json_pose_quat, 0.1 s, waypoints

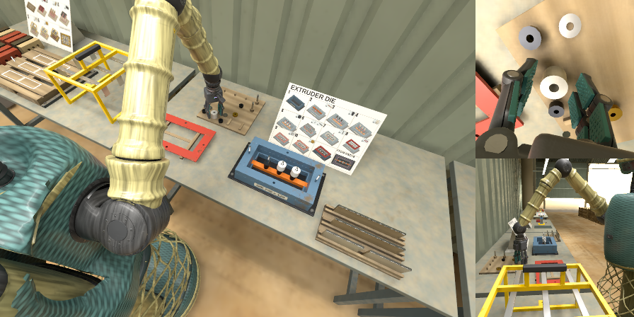R 769 -192 46, 0 0 -100, 57 -82 0, 55. Base. Camera -53 -471 863, 57 9 -82, 23 -97 5
{"arm": {"position": [0.769, -0.192, 0.046], "rotation": [0.001, -0.954, -0.301, 0.000], "gripper": 0.055}, "base": [0.000, 0.000, 0.000]}

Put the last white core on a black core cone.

{"arm": {"position": [0.769, -0.192, 0.045], "rotation": [-0.003, -0.955, -0.295, 0.000], "gripper": 0.000}}
